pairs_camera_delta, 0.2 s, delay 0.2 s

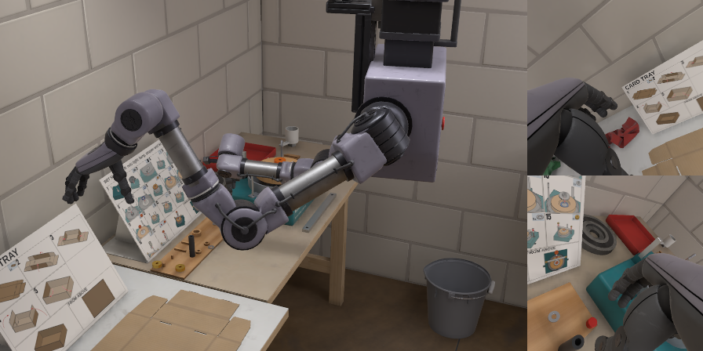R -112 45 2366, 1 90 43, -1 -43 90, 46, tips 15 16 124, 23 77 125, 5 77 125, -11 40 66, -27 37 59. L -337 43 1493, 1 90 43, 97 9 -22, 96, tips 15 12 123, 26 -105 124, 5 -106 125, -16 -106 122, -40 -102 103. Base. Camera 1202, -1 -90 -43

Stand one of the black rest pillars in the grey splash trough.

R: position x=-9 y=+38 z=-5 rotation rx=-0.1 ry=-5.1 rz=-2.4 thumb thumb_x=+0 thumb_y=+0 thumb_z=+0 index index_x=+0 index_y=+0 index_z=+0 middle middle_x=+0 middle_y=+0 middle_z=-1 ring ring_x=+0 ring_y=+0 ring_z=+0 little little_x=+0 little_y=+0 little_z=+0 | base forward=+0 left=+0 turn_left=+0.0
